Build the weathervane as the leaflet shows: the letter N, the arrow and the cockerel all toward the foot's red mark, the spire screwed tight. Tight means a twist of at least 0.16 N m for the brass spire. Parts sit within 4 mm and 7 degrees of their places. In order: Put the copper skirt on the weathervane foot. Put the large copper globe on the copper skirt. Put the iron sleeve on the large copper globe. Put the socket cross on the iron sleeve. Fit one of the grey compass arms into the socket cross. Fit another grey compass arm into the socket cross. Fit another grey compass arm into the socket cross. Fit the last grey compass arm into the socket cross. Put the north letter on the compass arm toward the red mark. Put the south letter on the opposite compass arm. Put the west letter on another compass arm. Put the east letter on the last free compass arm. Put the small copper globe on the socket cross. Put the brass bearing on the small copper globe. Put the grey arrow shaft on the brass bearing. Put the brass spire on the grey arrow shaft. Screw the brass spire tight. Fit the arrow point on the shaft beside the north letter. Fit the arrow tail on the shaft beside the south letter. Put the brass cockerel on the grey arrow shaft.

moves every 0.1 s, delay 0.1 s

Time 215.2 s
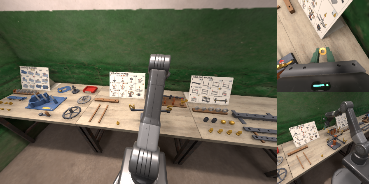C538 R535640447460588524551500586022e527538360 E507538

R496453461
R496453461
R496453461
R496453461500501500500
R496454460
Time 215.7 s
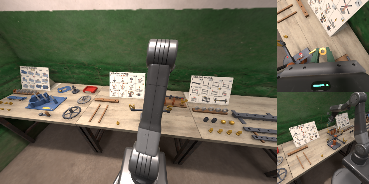C538 R533612424460588524552500585022e522519336 E507538

R496459459
R496467458499501500500
R496479455
R496491452
R497503452
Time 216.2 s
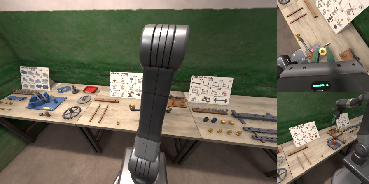C538 R531595401461589525554500584022e516509311 E507538

R497511453
R497514459499501500500
R498512466
R498510475
R499507483
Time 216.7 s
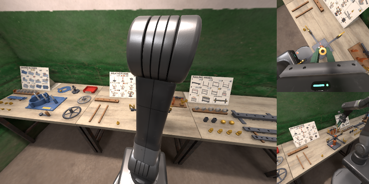C538 R530601379461589525555501584022e512506294 E507538

R500503490
R500501495
hold
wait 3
R499500500
hold
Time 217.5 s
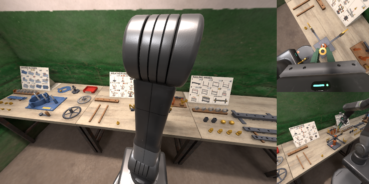C538 R530602376461589525555501584022e511506291 E507538

R500500500
R500500500
hold
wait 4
R498500501
R496500503
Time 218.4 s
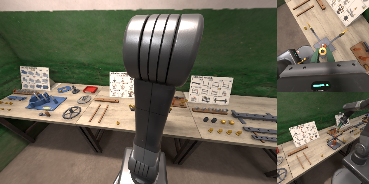C538 R530603376461589525555501584022e511506291 E507538

R492500505501500500500
R489501507
R490503506501500501500
R493506504
R496508502
